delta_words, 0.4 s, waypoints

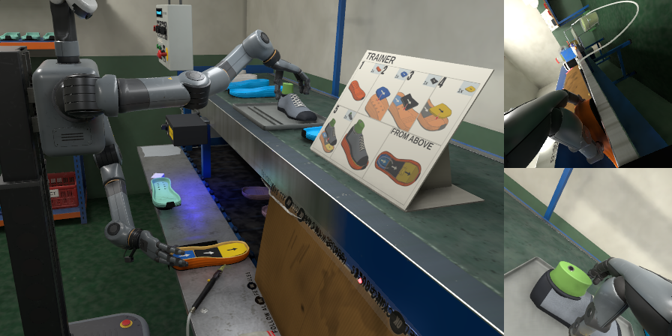R 144 276 1612, 16 98 7, 94 -17 29, 81, tips 17 -2 124, 28 94 125, 6 98 124, -17 97 121. L -206 719 1239, 95 17 25, -27 11 96, 93, tips 22 -16 123, 29 -104 123, 6 -147 107, -21 -140 102. Base. Camera 751, 1 33 94, 100 -2 0

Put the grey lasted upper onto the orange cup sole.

R right 6 down 33 away 1 tipaway 0 open 2t500498500i500502500m500498500r500499500 L right 0 tipaway 0 close 15t504468493i497527504m500500500r500500501 B500500500
